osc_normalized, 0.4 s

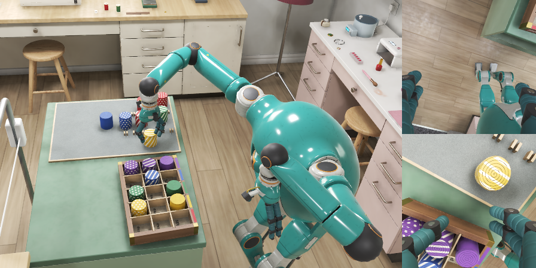R 449 -368 114, -1 0 -100, -96 -29 1, 56, tips 0 -37 146, 12 36 147, -12 36 147. L 330 251 247, -1 -1 -100, 0 -100 1, 126, tips 0 75 145, 12 -74 147, -12 -74 147. Base. Camera 915 924 1242, -37 -68 -63, -90 43 6

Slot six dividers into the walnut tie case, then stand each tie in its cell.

[-0.129, -0.365, -0.011, 0.002, 0.008, 0.268, 0.10, 0.000, 0.000, 0.000, 0.000, 0.000, 0.000, 0.000, 0.000, 0.000, 0.000, 0.000, 0.000, 0.000, 0.000, 0.000, -1.00, 0.000, 0.000, 0.000, 0.000, 0.000, 0.000, 0.000, 0.000, 0.000, 0.000, 0.000, 0.000]
